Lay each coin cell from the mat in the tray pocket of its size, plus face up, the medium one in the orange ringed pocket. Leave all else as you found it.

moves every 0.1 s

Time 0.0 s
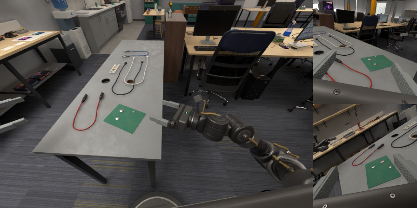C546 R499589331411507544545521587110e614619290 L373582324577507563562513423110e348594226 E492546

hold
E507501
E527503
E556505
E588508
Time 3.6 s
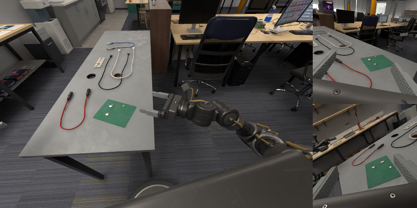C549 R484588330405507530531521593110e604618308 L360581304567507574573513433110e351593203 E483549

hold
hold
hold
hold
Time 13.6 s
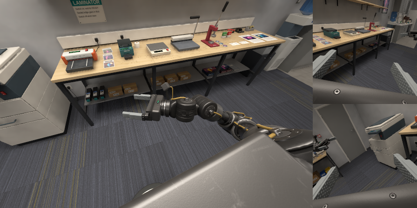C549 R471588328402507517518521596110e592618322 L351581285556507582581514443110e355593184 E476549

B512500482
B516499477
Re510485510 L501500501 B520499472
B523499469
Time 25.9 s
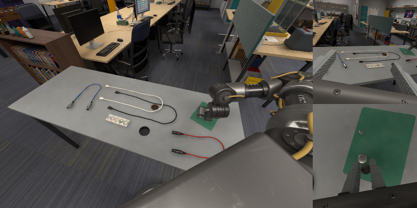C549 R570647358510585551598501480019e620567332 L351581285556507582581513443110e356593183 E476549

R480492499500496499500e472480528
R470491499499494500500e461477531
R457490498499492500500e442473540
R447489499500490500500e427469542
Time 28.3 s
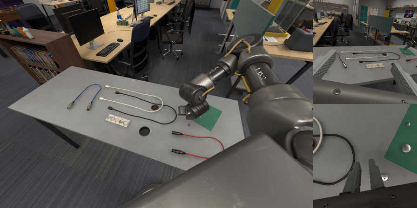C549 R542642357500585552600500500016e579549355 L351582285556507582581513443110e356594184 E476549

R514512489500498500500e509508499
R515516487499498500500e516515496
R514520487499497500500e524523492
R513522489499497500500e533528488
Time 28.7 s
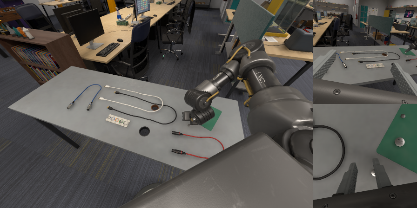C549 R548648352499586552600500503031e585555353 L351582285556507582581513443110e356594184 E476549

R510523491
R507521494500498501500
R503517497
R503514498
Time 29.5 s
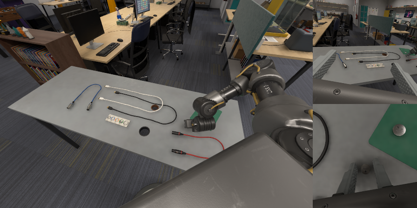C549 R551660349498586551600500506031e599567346 L351582285556507582581513443110e356594184 E476549

hold
hold
R500500500500500500490
hold
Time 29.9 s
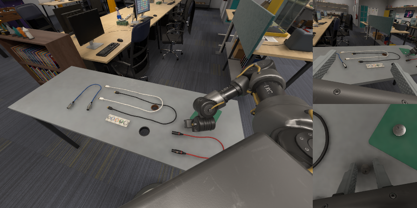C549 R551660349497586551600500506031e599567346 L351582285556507582581513443110e356594184 E476549

hold
hold
R500500499500500500495
hold
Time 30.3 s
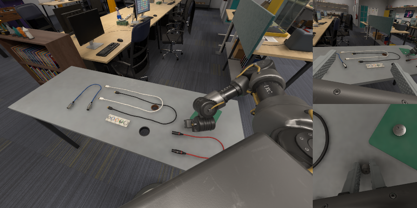C549 R551660349497586551600500506019e599567346 L351582285556507582581513443110e356594184 E476549

hold
hold
R497492500
R491485500
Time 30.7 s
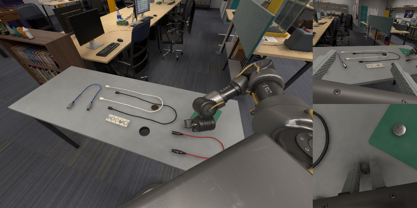C549 R551659349497586551600500506019e597566347 L351582285556507582581513443110e356594184 E476549

R478480501500497500500
R465479502500494500500e441478522
R454481503500493500500e427471521
R449485503500492499500e426473515
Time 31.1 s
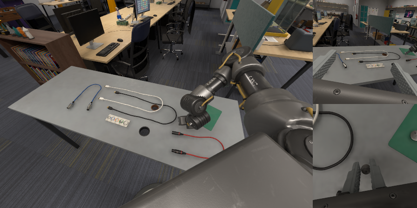C549 R538651349493586551599501513019e574558356 L351582285556507582581513443110e356594184 E476549

R446488503500491499500e438481508
R445491502500491500500e449487503
R445493502500491500500
R444494503500491500500
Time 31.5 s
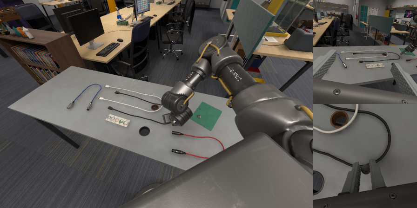C549 R515647351487586550597500525019e552551358 L351582285556507582581513443110e356594184 E476549

R444496502500491500500
R444498502500491500500
R444499501499491500500
R444499502499491501500e474501496
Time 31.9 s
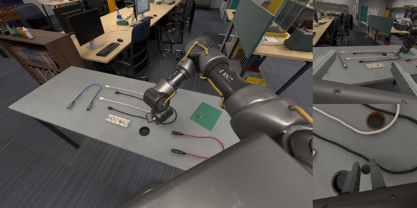C549 R492646352482586547593499537019e538551356 L351582285556507582581513443110e356594184 E476549

R444500502500491501500e472503495
R444501502500491501500e475509495
R444502502500491501500
R446503502500491500500
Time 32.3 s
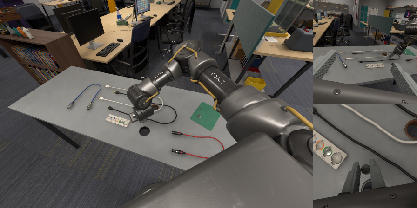C549 R471646352476586545588500547019e527554353 L351582285556507582581513443110e356594184 E476549

R445505502500491500500
R445507502500491501500
R450509502501492501500
R456510502501494501500
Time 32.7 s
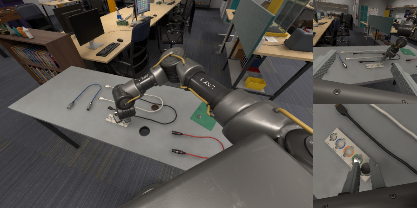C549 R446649353471586541581499559019e515558348 L351582285556507582581513443110e356594184 E476549

R467511501
R479510501500499501500
R491507501
R497503501
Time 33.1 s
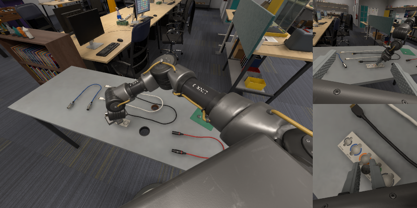C549 R436653353469586540579500561019e508562344 L351582285556507582581513443110e356594184 E476549

hold
hold
R498501504
R495503508
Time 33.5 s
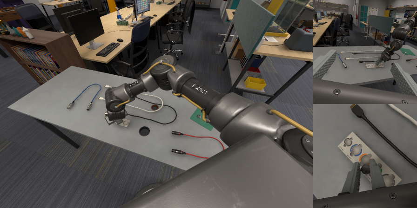C549 R435653354469586540579500561019e508562344 L351582285556507582581513443110e356594184 E476549

R493507510
R493510510
R496510507
R498507503e496502497
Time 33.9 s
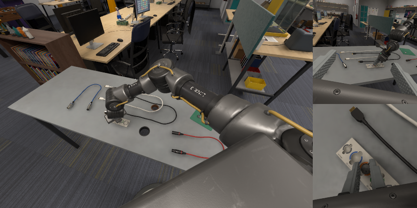C549 R432657358469586540579500561019e506565343 L351582285556507582581513443110e356594184 E476549

R500503500
hold
hold
hold
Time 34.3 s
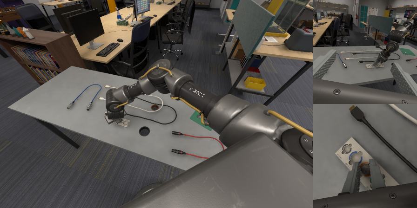C549 R432658358469586540579500561019e506565342 L351582285556507582581513443110e356594184 E476549

R501500500500500500505
hold
R500500500
hold
hold
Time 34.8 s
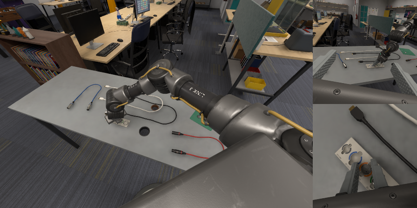C549 R432658358469586540579500561024e506565342 L351582285556507582581513443110e356594184 E476549

hold
R505493501
R513486502
R526481505500503500500
R539482507501506500500
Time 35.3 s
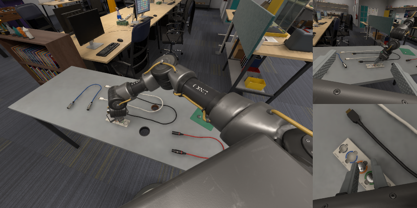C549 R438654359469586541580500560024e510562345 L351582285556507582581513443110e356594184 E476549

R549485509501509500500
R555489510500510500500
R558491511500510500500e540489516
R559493511501511500500e538489514
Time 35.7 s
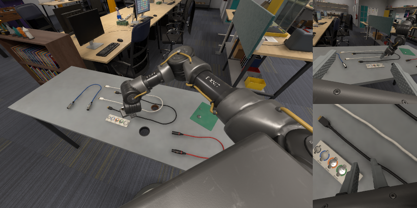C549 R459648362475585545587500549024e525557353 L351582285556507582581513443110e356594184 E476549

R559495511501511500500e538490512
R558496510500511500500
R558497510500510500500
R559498510501510499500
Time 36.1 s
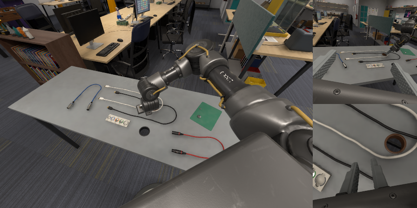C549 R483646367481585549593500536024e542553357 L351582285556507582581513443110e356594184 E476549

R559499511501511499500
R558499510501511500500
R558500510500510500500e547495499
R559501510500510500500
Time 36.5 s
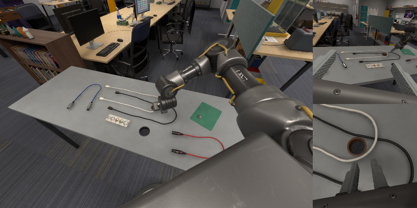C549 R507646371489584552598500521024e561553358 L351582285556507582581513443110e356594184 E476549

R558501510501510500500
R558502510501511500500
R557502510501511500500
R558503510500511500500
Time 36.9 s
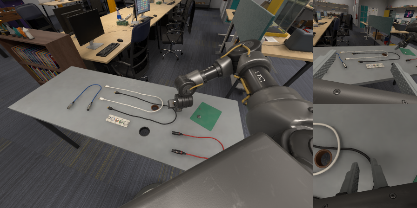C549 R531647375497584554600500506024e583553354 L351582285556507582581513443110e356594184 E476549

R558504509500510500500
R559505510501510500500
R558507510501510500500
R557508509501510500500
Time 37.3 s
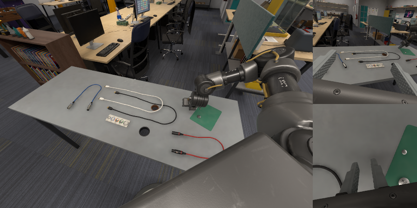C549 R555649379505583555600500491024e605555344 L351582285556507582581513443110e356594184 E476549

R553510509501508500500
R547511508501506500500
R535512506
R523510504500501500500
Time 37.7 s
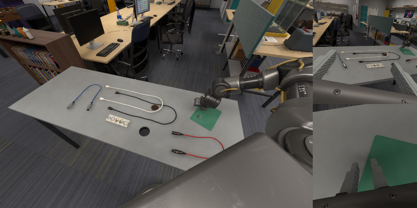C549 R574654383510583555598500482024e619558333 L351582285556507582581513443110e356594184 E476549

R512506502
hold
hold
hold
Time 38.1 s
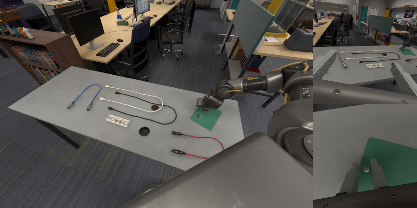C549 R578655383510583555598500482024e621558331 L351582285556507582581513443110e356594184 E476549

R499505500
R499510500
R500511499
R500509499
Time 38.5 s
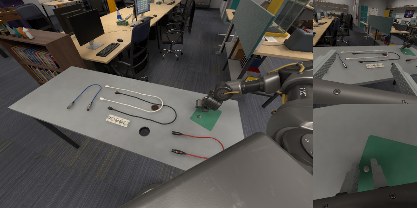C549 R577658383510583555598500482024e620560332 L351582285556507582581513443110e356594184 E476549

R500506500
R500504500
hold
hold
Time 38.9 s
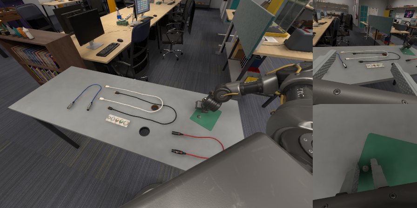C549 R577660383510583555598500482024e620561332 L351582285556507582581513443110e356594184 E476549

hold
R500500500500500500490
hold
hold
hold
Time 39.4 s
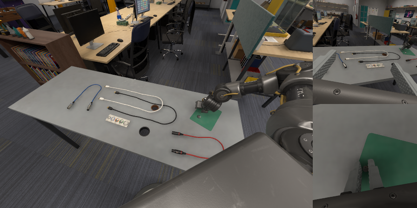C549 R577660383510583555598500482014e620561332 L351582285556507582581513443110e356594184 E476549

R500500500500500500496
hold
R500499500500500500497
hold
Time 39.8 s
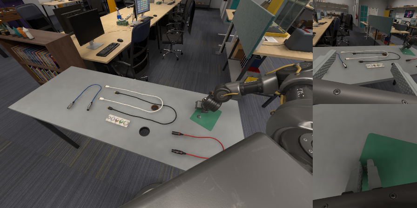C549 R577660383510583555598500482011e620561332 L351582285556507582581513443110e356594184 E476549

hold
hold
R496493499
R490486499
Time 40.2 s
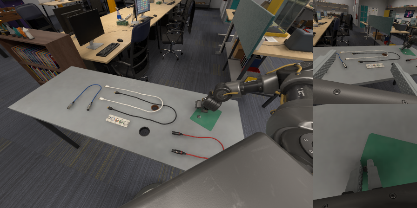C549 R576658383510583555598500482011e620560332 L351582285556507582581513443110e356594184 E476549

R477482497500498500500
R465483495500495500500
R455485495500493500500
R449488494500493500500e460494528
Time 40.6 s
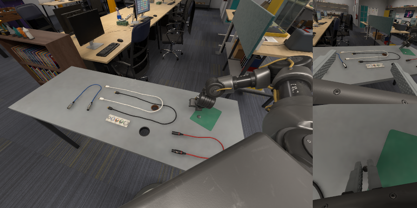C549 R561652381505583555599501490011e613559338 L351582285556507582581513443110e356594184 E476549

R445490494500492500500
R445491494500492499500
R445493493500492499500
R445494493500491500500
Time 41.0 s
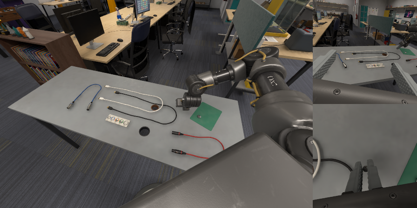C549 R541648379500583556600500500011e594556350 L351582285556507582581513443110e356594184 E476549

R445496493499491500500e449496518
R446497493499492500500
R445497493500492500500
R445498493500492500500
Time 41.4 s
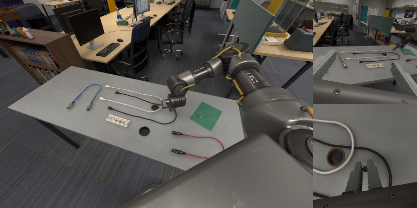C549 R516646375493583555599500514011e573556356 L351582285556507582581513443110e356594184 E476549

R445498493500491500500
R446499493500491500500e454500503
R446500493500492500500e454500502
R445500493500492500500e455501499
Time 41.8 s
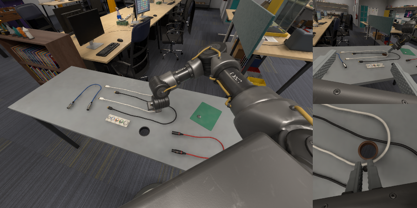C549 R493646372486583554597500525011e553556358 L351582285556507582581513443110e356594184 E476549

R444500492500491500500e457503496
R446501493500491501500e462504494
R446502492500491501500
R446502493500492501500
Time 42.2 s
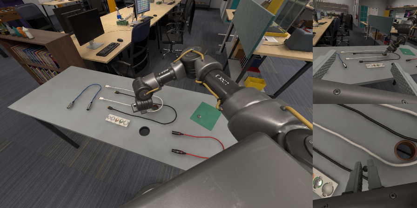C549 R470647369479583551593500537011e536558355 L351582285556507582581513443110e356594184 E476549

R446502493500492500500
R445503493500491500500
R446504492500491501500
R446505492500491501500e463507483
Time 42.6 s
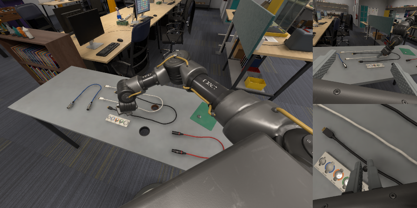C549 R447648366473583548588500548011e520561350 L351582285556507582581513443110e356594184 E476549

R446507493501492500500e459505480
R447508493501492500500
R451510493500493501500
R457511495500496501500
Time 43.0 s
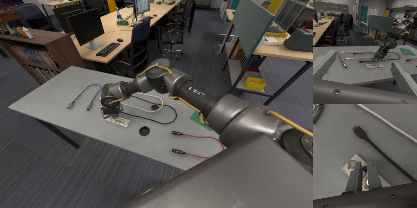C549 R426652364469583545582500557011e504564341 L351582285556507582581513443110e356594184 E476549

R470512496
R480511497
R491507499
hold
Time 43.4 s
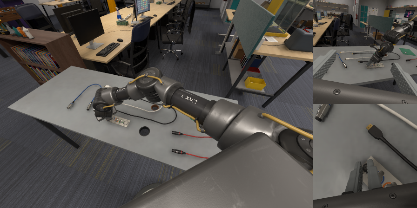C549 R418656362468583545582500557011e495569334 L351582285556507582581513443110e356594184 E476549

R501500501
hold
hold
hold
R500503500
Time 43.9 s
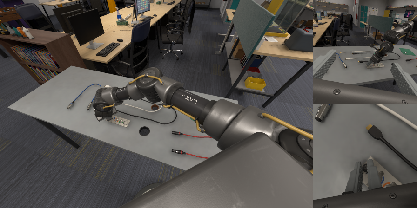C549 R418656363468583546582500557011e496569334 L351582285556507582581513443110e356594184 E476549

R500505501
R501505501
R501504500
hold
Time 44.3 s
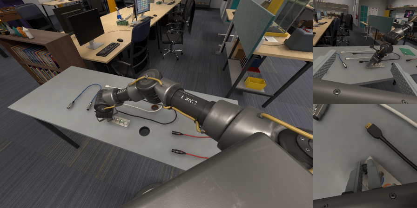C549 R418658363468583546582500557011e495570334 L351582285556507582581513443110e356594184 E476549

hold
hold
R500499500500499500506
hold
R500500500500500500500
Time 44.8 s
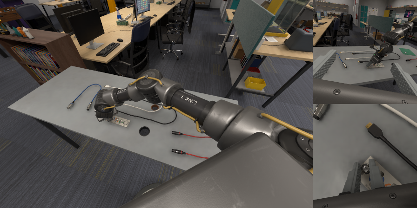C549 R418658363468583545582500558017e496570334 L351582285556507582581513443110e356594184 E476549

hold
hold
hold
R505493500
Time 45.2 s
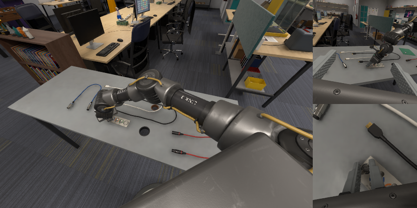C549 R418658363468583545582500558017e495570334 L351582285556507582581513443110e356594184 E476549

R512486501
R525482502500502500500
R538483501500505500519
R548486501499507500500
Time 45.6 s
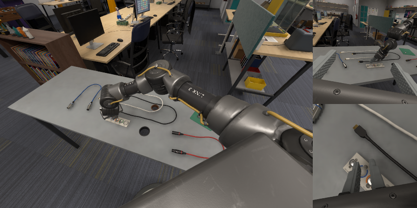C549 R430651363470583547584500554025e503565341 L351582285556507582581513443110e356594184 E476549

R553488502499508500500
R556491502499509499500e535489520
R556493501499509499500e534491517
R558495501499509499500e535492515
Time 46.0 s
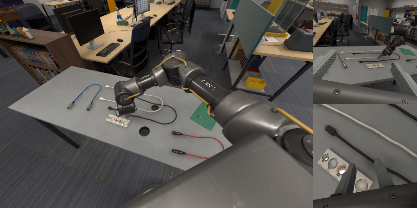C549 R453647363475584549590501544036e518561349 L351582285556507582581513443110e356594184 E476549

R558497501499509499500e535495513
R557497502499509499500e534494511
R558498502499509499500e535494510
R557498502500509500500e531485509
